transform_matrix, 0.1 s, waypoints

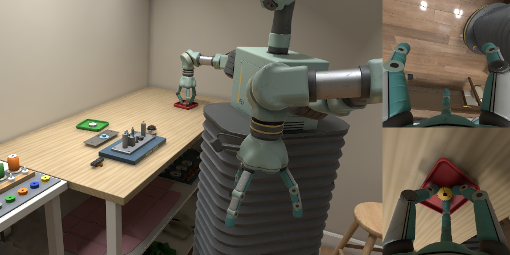R 69 -769 20, 0 0 -100, -77 64 0, 29, tips 0 -25 147, 18 11 146, -17 11 146. L 280 427 176, 0 0 -100, 0 -100 0, 142, tips 0 82 147, 71 -41 147, -71 -41 147. Base. Camera 599 954 555, -29 -89 -35, -96 29 6
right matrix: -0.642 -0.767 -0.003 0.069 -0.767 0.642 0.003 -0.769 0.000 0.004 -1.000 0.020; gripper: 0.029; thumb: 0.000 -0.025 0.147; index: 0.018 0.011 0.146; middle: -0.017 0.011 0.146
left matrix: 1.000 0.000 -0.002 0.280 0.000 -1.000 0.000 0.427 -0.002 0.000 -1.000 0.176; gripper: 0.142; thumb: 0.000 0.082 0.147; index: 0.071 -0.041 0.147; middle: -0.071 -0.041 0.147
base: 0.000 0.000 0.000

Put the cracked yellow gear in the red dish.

right matrix: -0.648 -0.761 -0.002 0.068 -0.761 0.648 -0.001 -0.769 0.002 0.000 -1.000 0.020; gripper: 0.037; thumb: 0.000 -0.030 0.147; index: 0.023 0.014 0.146; middle: -0.021 0.013 0.146
left matrix: 1.000 0.000 -0.001 0.280 0.000 -1.000 -0.001 0.428 -0.001 0.001 -1.000 0.176
